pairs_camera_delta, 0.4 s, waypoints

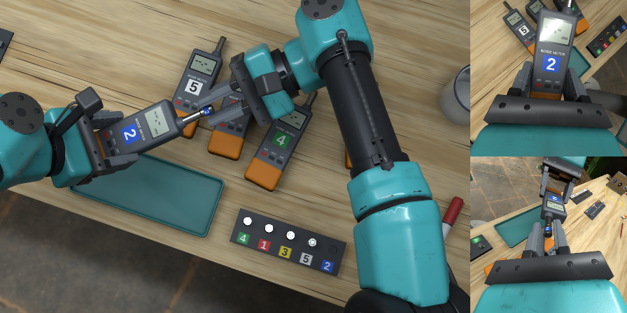R -31 -68 775, -90 40 20, -44 -84 -30, 19. L -167 -22 795, 67 -12 73, 36 91 -18, 55. Camera 920, 0 -21 -98

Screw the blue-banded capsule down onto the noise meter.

R: position x=+0 y=+0 z=-1 rotation rx=+30.2 ry=-13.4 rz=-6.8 | L: position x=+0 y=+0 z=-1 rotation rx=+0.0 ry=+0.1 rz=+0.0 grip=-10
